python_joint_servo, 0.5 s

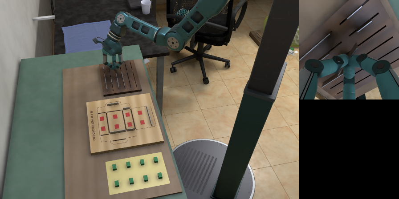R joints 3 24 74 36 -80 116, 551 36 74, 0 -1 -100, -50 -87 0, 0, tips 0 -9 153, 6 3 152, -6 3 151. Torso joints 766. Base. Camera -134 980 1016, 33 -62 -71, -89 -46 0
arm.servo_j([0.056, 0.420, 1.292, 0.620, -1.391, 2.018])
arm.gripper.move(0.000)
arm.move_thumb(0.000, -0.009, 0.153)
arm.move_index(0.006, 0.003, 0.152)
arm.move_middle(-0.006, 0.003, 0.151)
torso.move(0.766)
base.move(0.000, 0.000, 0.000)

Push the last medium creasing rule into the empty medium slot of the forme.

arm.servo_j([-0.086, 0.365, 1.393, 0.675, -1.564, 1.866])
arm.gripper.move(0.018)
arm.move_thumb(0.000, 0.014, 0.138)
arm.move_index(-0.015, -0.012, 0.134)
arm.move_middle(0.015, -0.012, 0.134)
